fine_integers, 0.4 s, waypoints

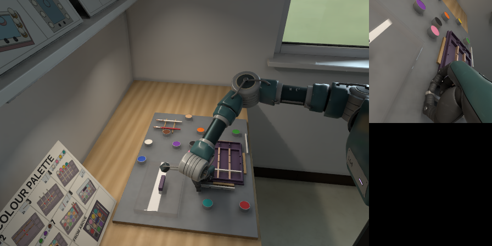R 518 -111 16, -15 1 -99, -7 -100 0, 0, tips 17 37 106, 19 53 108, 6 45 63, -10 42 57, -22 41 51. Base. Camera 491 600 798, 10 -81 -57, -99 -13 1
51847,-11120,1602,-31219,1135,2312,0,1743,3679,10606,1927,5325,10824,618,4458,6299,-986,4160,5658,-2153,4103,5122,0,0,0

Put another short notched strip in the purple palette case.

51810,-8516,1512,-31229,1237,2238,24,2072,5582,9323,2323,3456,9445,618,4458,6289,-993,4246,5570,-2113,4104,5112,0,-38,4
